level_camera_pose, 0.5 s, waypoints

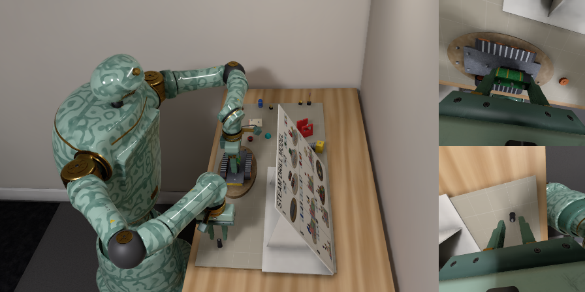R -110 1087 874, 0 100 -1, -99 0 13, 29. L -49 1080 1189, -1 100 0, -12 0 -99, 61. Base. Camera 1152, -6 64 76, 100 10 0
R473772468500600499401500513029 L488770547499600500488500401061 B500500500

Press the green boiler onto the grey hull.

R473772468500600499401500513030 L488772547501600500488500401051
